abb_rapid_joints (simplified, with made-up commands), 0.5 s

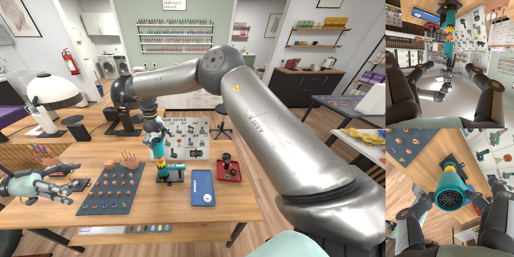R joints 121 0 -135 66 -60 46 -148, 641 -59 296, -2 -1 -100, 57 -82 0, 52, tips 0 -36 144, 23 78 145, 0 34 146, -23 81 144. L joints 61 67 -61 85 -52 50 -50, 585 265 293, 16 -93 -34, 99 17 0, 61, tips 0 40 145, 23 -101 131, 0 -39 147, -23 -101 131. Torso joints 767. Base. Head -24 36. Camera 137 -31 729, 74 -32 -59, -40 -92 0
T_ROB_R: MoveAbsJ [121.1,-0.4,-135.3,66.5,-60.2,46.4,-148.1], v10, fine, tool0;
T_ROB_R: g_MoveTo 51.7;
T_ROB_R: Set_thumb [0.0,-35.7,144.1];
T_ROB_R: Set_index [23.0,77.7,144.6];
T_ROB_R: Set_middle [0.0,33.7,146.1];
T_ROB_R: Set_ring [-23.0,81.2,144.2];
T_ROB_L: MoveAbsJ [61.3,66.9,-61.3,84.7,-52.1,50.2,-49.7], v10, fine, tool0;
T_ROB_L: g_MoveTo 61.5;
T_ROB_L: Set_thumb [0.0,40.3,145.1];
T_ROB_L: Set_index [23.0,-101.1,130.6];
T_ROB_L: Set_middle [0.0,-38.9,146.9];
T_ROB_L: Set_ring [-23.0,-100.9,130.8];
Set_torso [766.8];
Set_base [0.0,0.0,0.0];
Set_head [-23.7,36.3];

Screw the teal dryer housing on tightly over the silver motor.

T_ROB_R: MoveAbsJ [120.3,-0.8,-136.2,66.1,-58.3,45.8,-149.7], v30, fine, tool0;
T_ROB_R: g_MoveTo 36.7;
T_ROB_R: Set_thumb [0.0,3.3,129.1];
T_ROB_R: Set_index [23.0,77.8,144.5];
T_ROB_R: Set_middle [0.0,-21.3,116.1];
T_ROB_R: Set_ring [-23.0,81.1,144.3];
T_ROB_L: MoveAbsJ [61.3,66.9,-61.3,84.7,-52.1,50.3,-49.7], v10, fine, tool0;
T_ROB_L: g_MoveTo 61.6;
T_ROB_L: Set_thumb [0.0,40.0,145.1];
T_ROB_L: Set_index [23.0,-103.3,128.4];
T_ROB_L: Set_middle [0.0,-38.6,146.9];
T_ROB_L: Set_ring [-23.0,-103.1,128.6];
Set_base [0.1,0.0,0.0];
Set_head [-23.5,36.3];
